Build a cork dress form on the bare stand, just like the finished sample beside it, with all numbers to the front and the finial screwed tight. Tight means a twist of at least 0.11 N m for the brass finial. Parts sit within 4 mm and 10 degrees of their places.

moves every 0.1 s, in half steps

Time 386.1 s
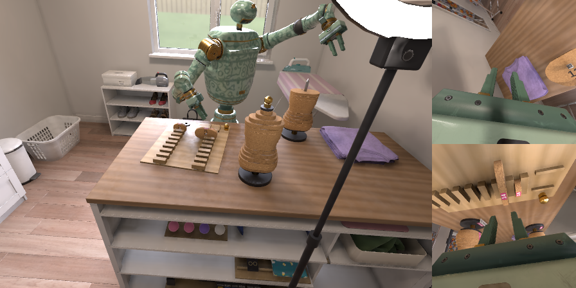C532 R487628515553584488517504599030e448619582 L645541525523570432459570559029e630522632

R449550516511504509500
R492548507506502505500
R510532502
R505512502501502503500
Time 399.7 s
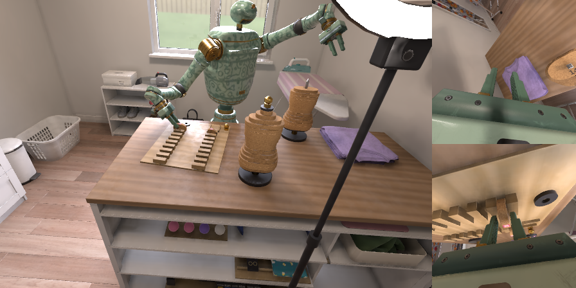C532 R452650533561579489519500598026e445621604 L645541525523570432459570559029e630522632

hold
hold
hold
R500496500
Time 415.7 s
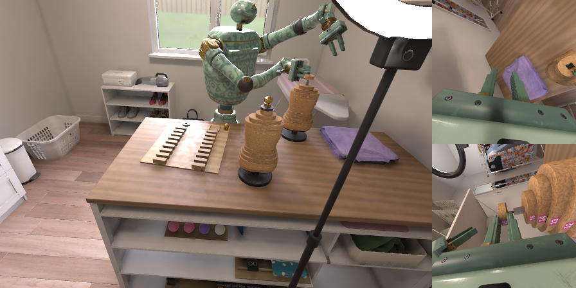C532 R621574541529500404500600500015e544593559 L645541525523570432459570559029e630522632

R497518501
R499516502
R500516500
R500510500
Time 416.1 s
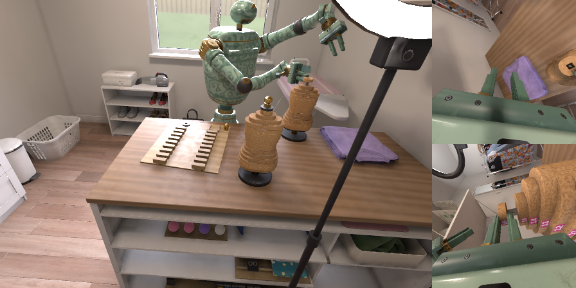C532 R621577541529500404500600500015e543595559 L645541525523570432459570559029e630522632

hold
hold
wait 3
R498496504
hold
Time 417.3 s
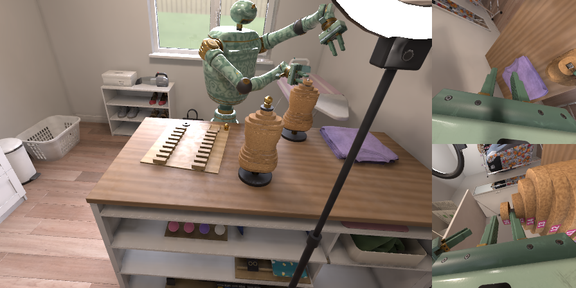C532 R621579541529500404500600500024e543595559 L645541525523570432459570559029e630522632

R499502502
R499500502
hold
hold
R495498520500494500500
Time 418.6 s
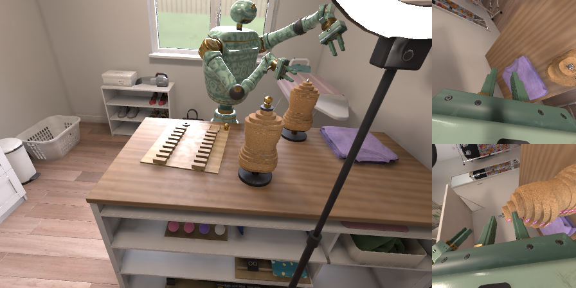C532 R606580549548523415491597521032e531606557 L645541525523570432459570559029e630522632

R438540487533480511504
R438540487531482510500e435534492
R435538488531482510503e433530493
R435538488531480510500
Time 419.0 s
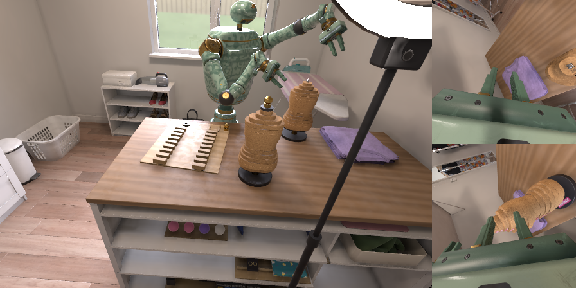C532 R592588546557545431480589541039e517613555 L645541525523570432459570559029e630522632

R434538490531480510504
R432538491531480510500
R429538492532480512503
R426540493532482512500
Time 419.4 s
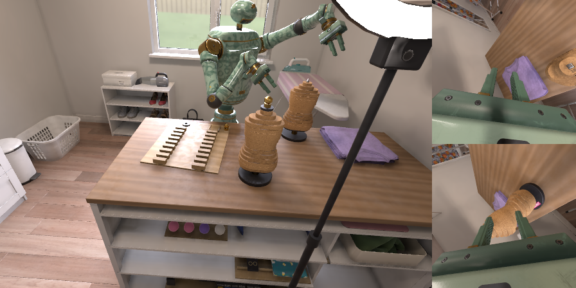C532 R578596544562563453466576556046e500617554 L645541525523570432459570559029e630522632

R424540494533482511504
R419540494533480511500e393496499
R417540495531480510503e394496511
R411542497533480511500e393492522
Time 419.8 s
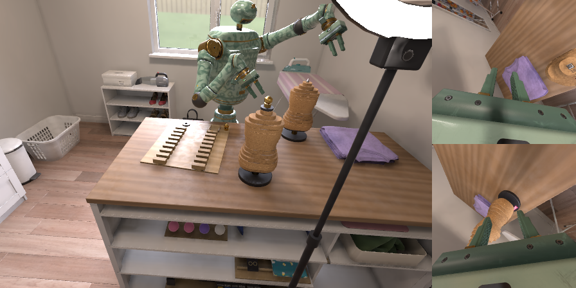C532 R561605542562575478452559566053e478616554 L645541525523570432459570559029e630522632

R405544496533480511503e394488531
R401542496533482511500e401488538
R398542497531482510503
R397542499529484509500
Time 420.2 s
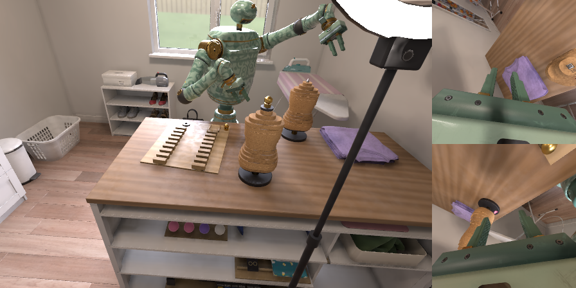C532 R540613542558581505440539569059e457614562 L645541525523570432459570559029e630522632

R394544502529484509500e426480547
R394542502527486508500e434480547
R394542502525488507503e440476545
R393540504523490506500e445474543
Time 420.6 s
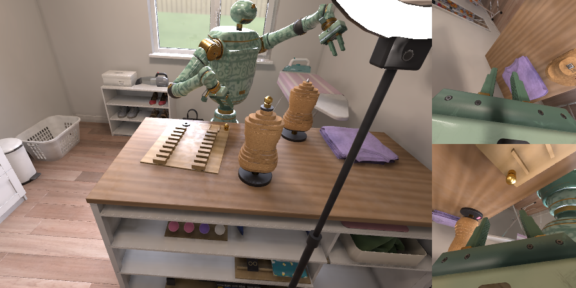C532 R517622542553581526431523569062e442610572 L645541525523570432459570559029e630522632

R390540505521490507500e452474542
R391540507519492507500e455470541
R392538510517494506500e449458538
R391538512515496505500e448450536
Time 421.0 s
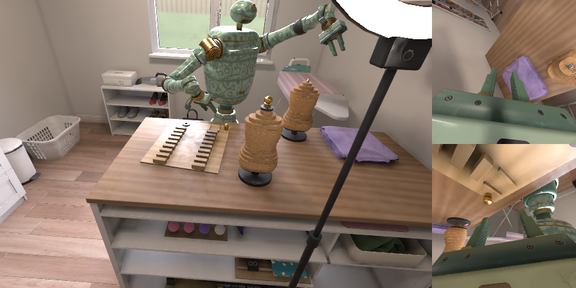C532 R494630543549577540427512567062e432603582 L645541525523570432459570559029e630522632

R391538512515498505503e456454533
R390538514514498504500e464458530
R390536514510500502500e472464527
R396538516510500502500e479472526
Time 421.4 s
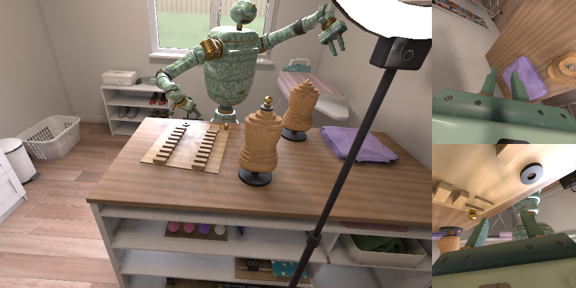C532 R472637546548574548426505567065e424595588 L645541525523570432459570559029e630522632

R408542519510500502500e483474518
R436546525e492490518
R465544528505500504500
R485530519
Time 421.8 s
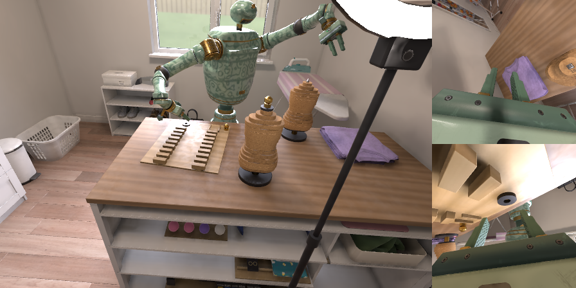C532 R458646550547572551426501567065e422592592 L645541525523570432459570559029e630522632

hold
R499502502500500500500
hold
R499502502
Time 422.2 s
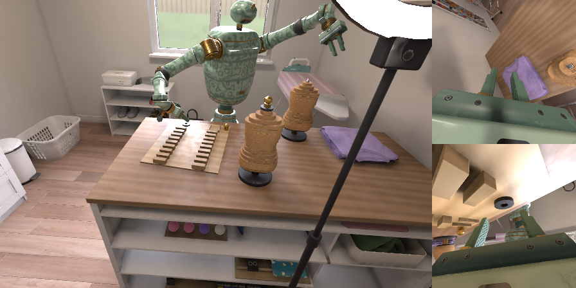C532 R457647551547572552426500567065e422593593 L645541525523570432459570559029e630522632

R502512505
R506524511500500500497
R510532518
R514534522
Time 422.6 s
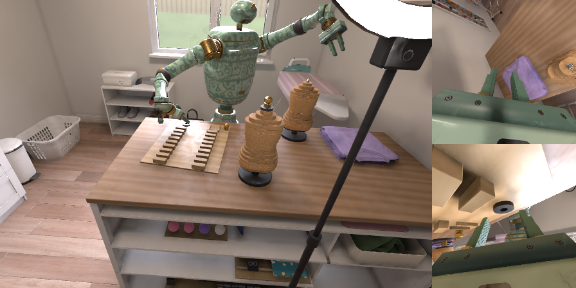C532 R458652553547572552426500567062e424597595 L645541525523570432459570559029e630522632

R516532523
R516526518
R508514510
R503504503
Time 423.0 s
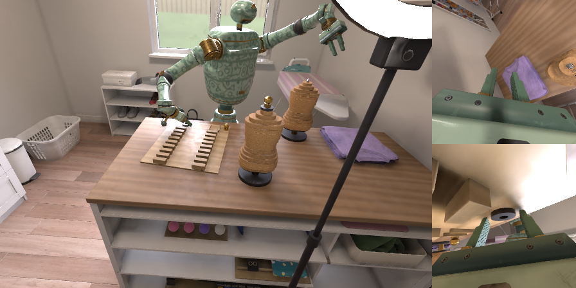C532 R461657557547572552426500567062e426601598 L645541525523570432459570559029e630522632

hold
hold
R501502503500502500479
hold
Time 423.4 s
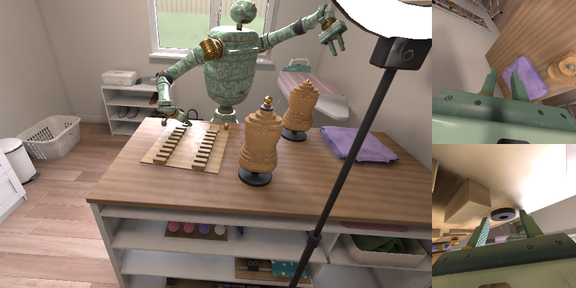C532 R461657557546572552426500567061e426600598 L645541525523570432459570559029e630522632

hold
R500502500498500499500
R500498500
R502478501498500499495
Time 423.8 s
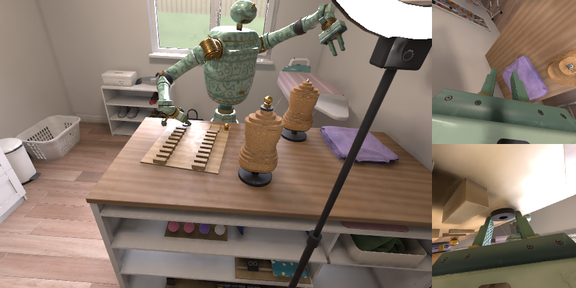C532 R461657557547572552426500567045e426601598 L645541525523570432459570559029e630522632

R507454494e486476498
R533450471500502500500e492482470
R559462448
R579468437501504498500
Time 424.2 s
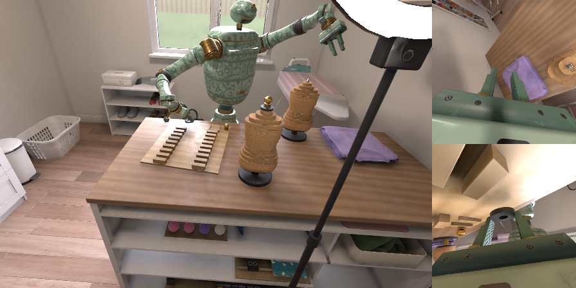C532 R468648551547572551427500568044e424597592 L645541525523570432459570558029e630522632

R589466440501506498500
R596458449500508500500
R597454461500510500500e522502442
R600450473498512499500
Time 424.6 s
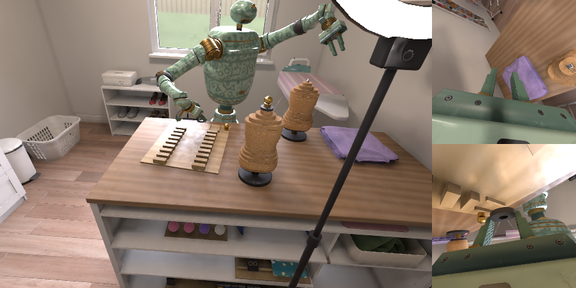C532 R488640540549572549430499571044e428596578 L645541525523570432459570559029e630522632

R600446484499512497500
R600442493501512498500
R600440497501512498500
R601440500500512500500
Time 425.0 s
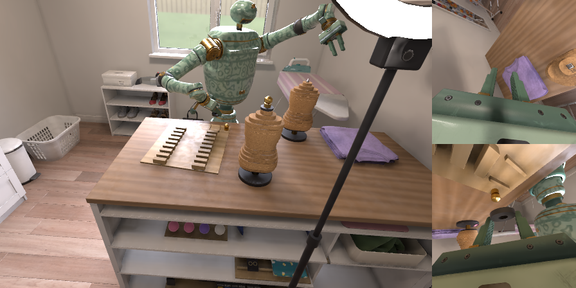C532 R509629538553572545436500577044e432594567 L645541525523570432459570559029e630522632

R600440502501512498500e529490445
R600440502499512497500e537490444
R599440499499512497500e543486440
R599440499501512498500e551486437
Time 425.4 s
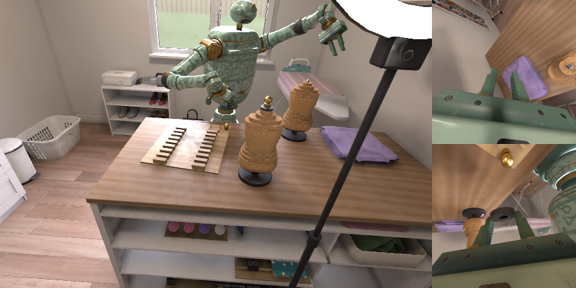C532 R531616538556572540442500582044e440591554 L645541525523570432459570559029e630522632

R599440499501514498500e562498441
R601440500499514497500e576506445
R601438500499512497500e588510448
R601438500499512497500e598508450
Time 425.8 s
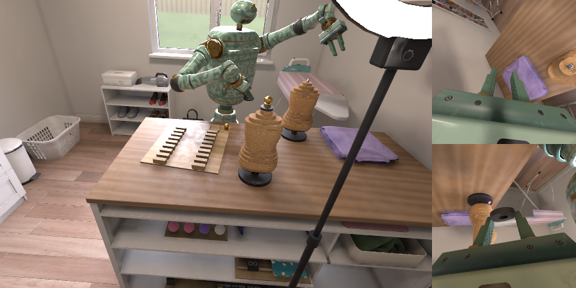C532 R552604538560572535450500586044e456591542 L645541525523570432459570559029e630522632

R599440499498512499500e602500454
R599440499500512500500e604492460
R599440499501512498500
R601440500499512497500
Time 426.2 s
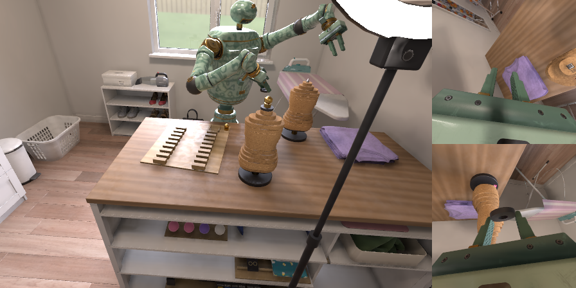C532 R573592538562572531457499590044e478589534 L645541525523570432459570559029e630522632

R602442498498514499500
R602442498498514499500
R602444498499512497500
R604446499499512497500
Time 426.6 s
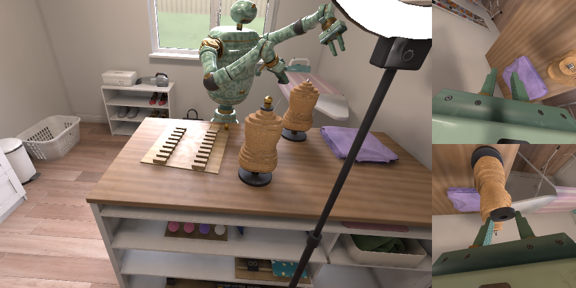C532 R595580538565572525465499594044e500582530 L645541525523570432459570559029e630522632

R606448498499512497500e608462510
R605452497498512499500e604460519
R602460498498512499500
R580482499499510497500
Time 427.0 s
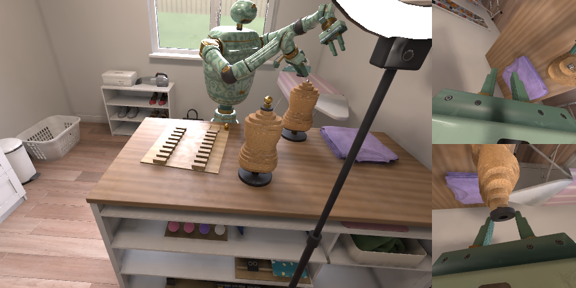C532 R617570538566572520472499596044e522572534 L645541525523570432459570559029e630522632

R554506498499508497500
R528510497
hold
hold
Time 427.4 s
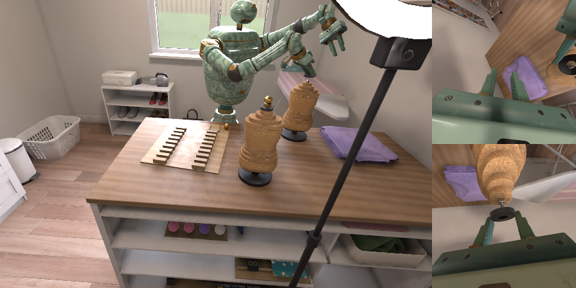C532 R624572537567572517476500597044e527572536 L645541525523570432459570559029e630522632

hold
R503510503
R506522505
R505526504
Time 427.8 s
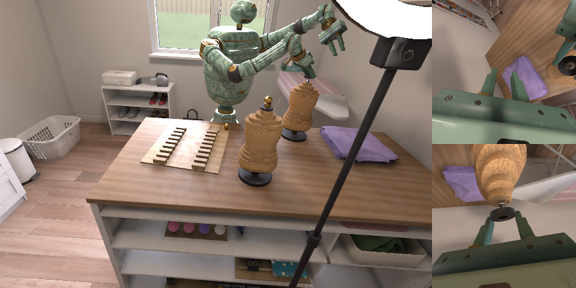C532 R625574538568572517475500597044e528573537 L645541525523570432459570559029e630522632

R499522502
R497520501
R499518502
R500512500
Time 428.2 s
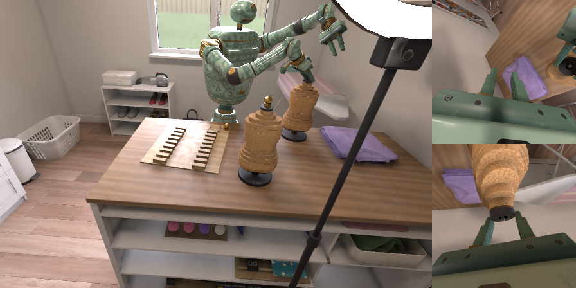C532 R625578538568572517476500597044e527577537 L645541525523570432459570559029e630522632

hold
R499500502
hold
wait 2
R499500502500500500520
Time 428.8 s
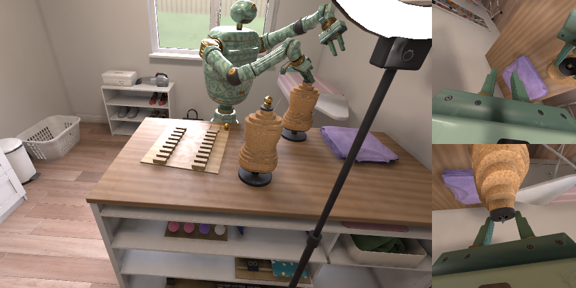C532 R625579538568572517475500597044e527577537 L645541525523570432459570559029e630522632

hold
hold
R500498500
R492492498
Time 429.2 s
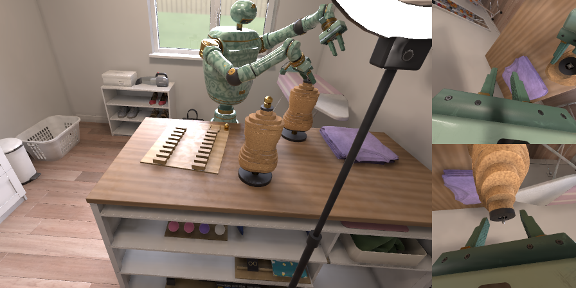C532 R625579538567572517475500597064e526577537 L645541525523570432459570559029e630522632

R479480497499500502500
R469462495
R468446494
R454456499500498504497
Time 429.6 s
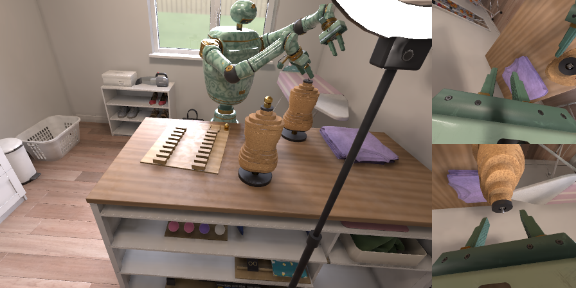C532 R619571537567572517476500597064e523573534 L645541525523570432459570559029e630522632

R431482506498496510500
R413516513495496515497
R405546516496494518500
R406564518497494521497e427526486
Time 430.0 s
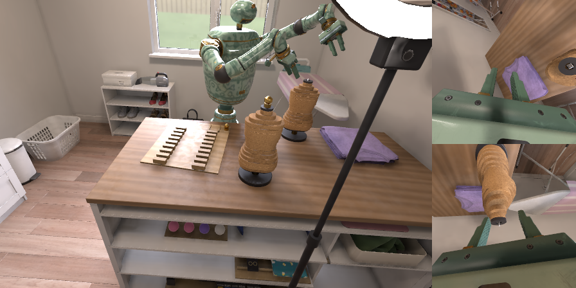C532 R601575539559579516473500596055e511572530 L645541525523570432459570559029e630522632

R406572518497494521500
R406574518494494522500
R407572517494494522500
R405572516494494522495
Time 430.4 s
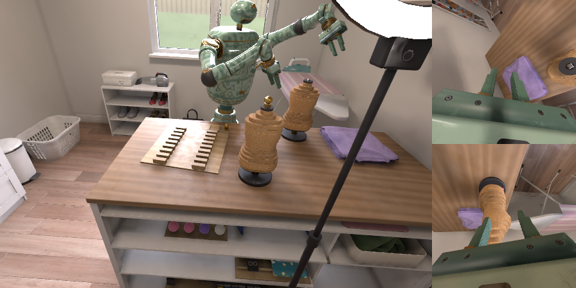C532 R581590542546587514469501595050e495577528 L645541525523570432459570559029e630522632

R406572514496492523500
R406574512494492522500
R407574510494494522500e428516513
R407574510494494522497e428514518
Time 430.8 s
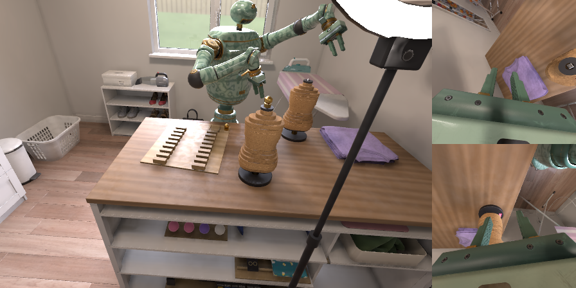C532 R561606544532594512465500594047e478580530 L645541525523570432459570559029e630522632

R405574510493494521500e429508520
R406572508492494523500e430504523
R407574506492494523500
R409574502492494523500
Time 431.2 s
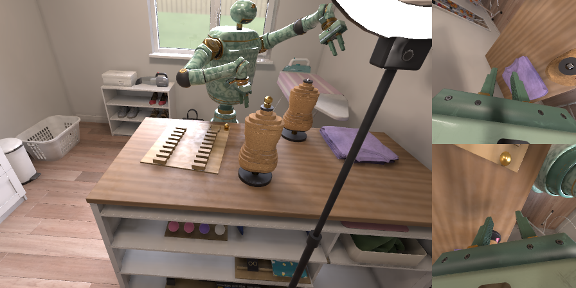C532 R542622545517598507461500592047e463581535 L645541525523570432459570559029e630522632

R409574502492494523500
R414574500491494520500
R421574499492496518500
R438570500493496515500
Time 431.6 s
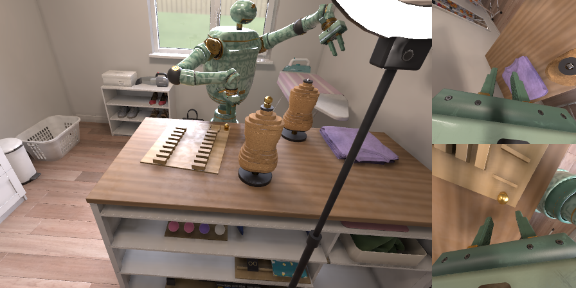C532 R524638545503600502458500591047e451580540 L645541525523570432459570559029e630522632

R461564500496498509500
R480546500498500505500
R493522501
hold
